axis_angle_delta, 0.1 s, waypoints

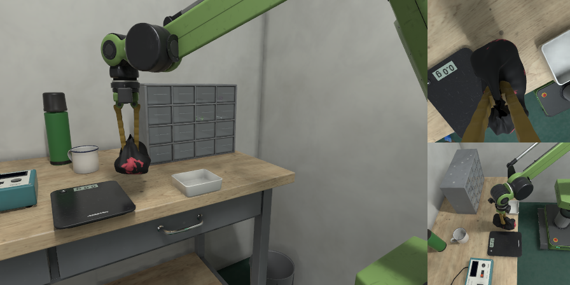R 447 -640 1024, -2 0 -100, -95 31 2, 1. Camera 617 51 1211, -51 -83 -23, -85 53 1

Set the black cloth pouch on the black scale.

position: 3.3 0.5 -0.2; rotation: 0.16 -0.97 0.17 0.4; gripper: 0.0
